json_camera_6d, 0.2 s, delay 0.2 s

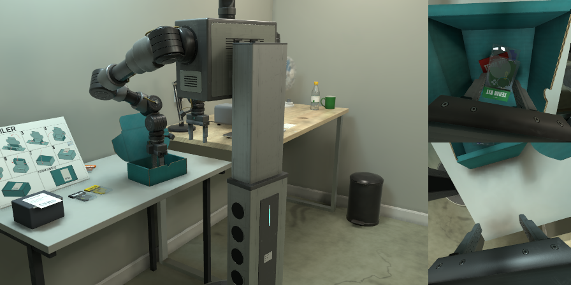R -78 -17 1846, 0 97 25, -75 -16 64, 82. L -250 116 1701, 1 97 25, 55 20 -81, 57. Base. Camera 568, 0 -97 -25
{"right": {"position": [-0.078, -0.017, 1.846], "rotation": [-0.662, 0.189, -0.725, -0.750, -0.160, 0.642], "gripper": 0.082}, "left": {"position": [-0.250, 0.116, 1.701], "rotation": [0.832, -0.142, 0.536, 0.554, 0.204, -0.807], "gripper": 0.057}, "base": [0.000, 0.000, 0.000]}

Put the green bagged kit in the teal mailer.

{"right": {"position": [-0.079, -0.017, 1.846], "rotation": [-0.662, 0.189, -0.725, -0.750, -0.160, 0.642], "gripper": 0.082}, "left": {"position": [-0.251, 0.117, 1.701], "rotation": [0.833, -0.143, 0.535, 0.554, 0.203, -0.807], "gripper": 0.069}, "base": [0.000, 0.000, 0.000]}
